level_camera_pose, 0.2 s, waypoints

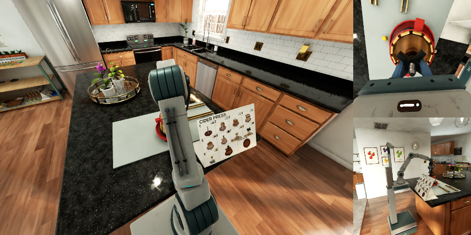R -34 473 655, 1 100 0, 64 -1 -77, 39. Base. Head -31 41. Camera 719, 0 66 76, 100 0 0
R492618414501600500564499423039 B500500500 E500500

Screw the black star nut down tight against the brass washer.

R492618414501600500561499421029
